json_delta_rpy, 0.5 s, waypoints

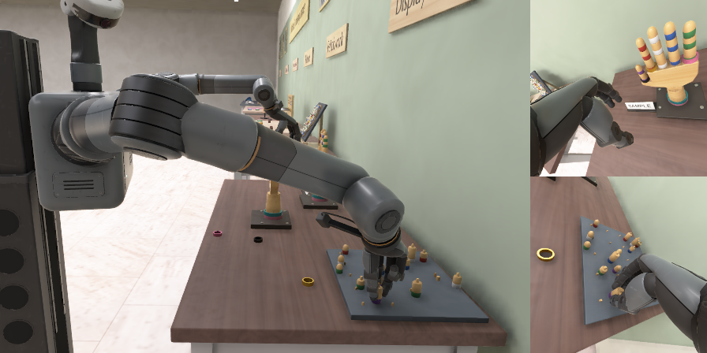R 604 -384 782, 0 0 -100, 77 63 0, 9, tips 17 34 123, 25 60 125, 6 60 125, -13 40 62. L 661 394 944, 0 -1 -100, -93 -38 0, 65, tips 17 -6 123, 27 -87 124, 6 -87 125, -16 -88 121. Base. Camera 223 -974 1156, 24 94 -23, 97 -25 3

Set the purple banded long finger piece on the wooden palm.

{"right": {"position": {"x": -4.7, "y": 63.1, "z": 60.0}, "rotation": {"roll": 0.6, "pitch": -0.3, "yaw": -0.1}, "grip": 0.00, "thumb": {"thumb_x": 1.1, "thumb_y": 8.8, "thumb_z": -2.4}, "index": {"index_x": 0.0, "index_y": -6.0, "index_z": -2.0}, "middle": {"middle_x": 0.0, "middle_y": -2.5, "middle_z": -1.4}, "ring": {"ring_x": 0.0, "ring_y": 1.0, "ring_z": -4.6}}, "left": {"position": {"x": 0.4, "y": -0.7, "z": 0.2}, "thumb": {"thumb_x": -0.1, "thumb_y": -0.2, "thumb_z": 0.0}, "index": {"index_x": 0.1, "index_y": 0.2, "index_z": 0.0}, "middle": {"middle_x": 0.0, "middle_y": -0.1, "middle_z": 0.0}, "ring": {"ring_x": -0.1, "ring_y": 0.2, "ring_z": 0.0}}, "base": {"forward": 0.0, "left": 0.0, "turn_left": 0.1}}
